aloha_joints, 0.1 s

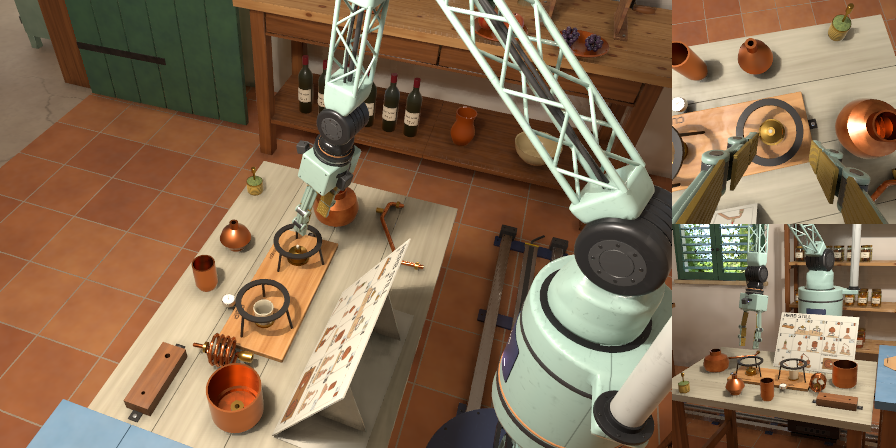R joints 19 45 128 -6 -7 6, 665 -220 164, 22 -7 -97, -33 -94 -1, 77. Torso joints 220. Camera 281 789 1195, 22 -68 -70, -94 -33 3
[0.339, 0.788, 2.234, -0.104, -0.117, 0.102, 0.44, 0.220]

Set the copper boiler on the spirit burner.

[0.410, 0.789, 2.242, 0.009, -0.175, -0.006, 0.44, 0.220]
